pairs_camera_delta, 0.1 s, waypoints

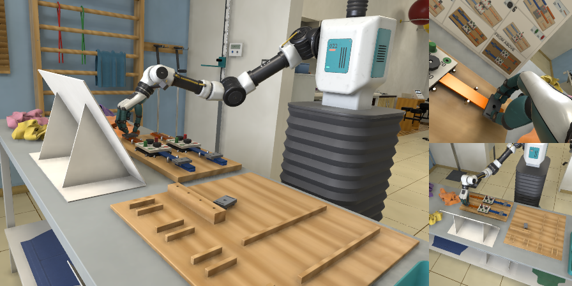R -312 -52 1162, -7 97 23, -75 10 -66, 20, tips 15 29 125, 24 64 126, 6 64 125, -10 40 66, -22 39 60. Base. Camera 315, 7 -97 -24

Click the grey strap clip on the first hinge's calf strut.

position x=+0 y=+0 z=+0 rotation rx=-0.3 ry=+0.5 rz=+0.0 grip=-2 thumb thumb_x=+0 thumb_y=+1 thumb_z=-1 index index_x=+0 index_y=+0 index_z=+0 middle middle_x=+0 middle_y=-1 middle_z=+0 ring ring_x=+0 ring_y=+0 ring_z=+0 little little_x=+1 little_y=+1 little_z=-1 | base forward=+0 left=-1 turn_left=-0.1
